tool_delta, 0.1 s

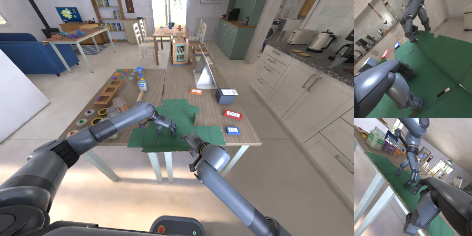R 58 548 332, -12 95 27, -41 -30 86, 33, tips 17 12 110, 27 80 112, 6 44 75, -13 40 67. L -67 581 445, 2 100 1, -100 2 1, 60, tips 15 -9 123, 27 -86 125, 6 -85 125, -16 -86 121. Base. Head 4 45. Camera 1421, 0 71 70, 100 0 0

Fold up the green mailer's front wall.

R492520493501500500498t500502499i500500500m500500500r500500500 L506505522500502500505t503503500i500500500m500498501r500500500 B500500500 E500500
